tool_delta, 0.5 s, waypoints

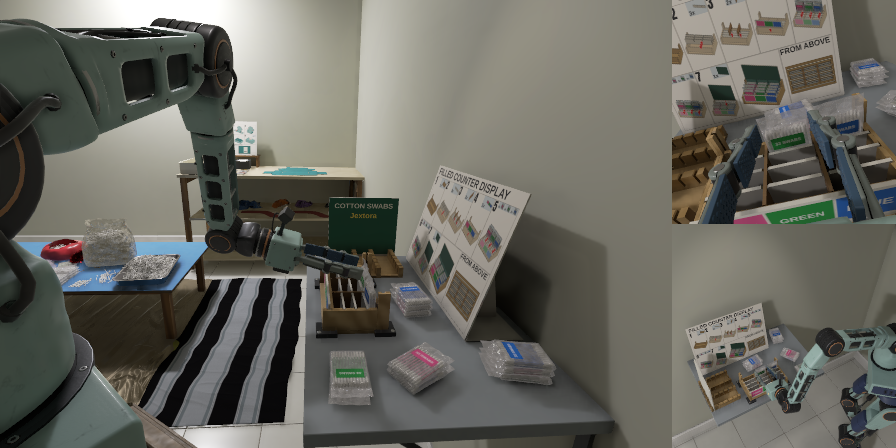R 41 300 696, 96 27 6, 6 -2 -100, 59. Base. Camera 400, 1 28 96, 100 -3 0

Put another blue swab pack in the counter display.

R562577520495477503513 B500500500
